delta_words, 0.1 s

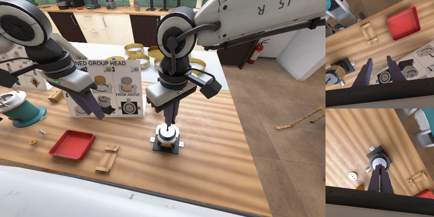R 25 316 208, 0 100 0, -80 0 -60, 4. L -245 309 238, 0 100 0, -91 0 41, 44. Base. Head 10 50. Camera 513, 0 77 64, 100 0 0

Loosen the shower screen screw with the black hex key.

R right 3 down 2 away 3 ccw 27 close 4 L right 0 B500500500 E500499
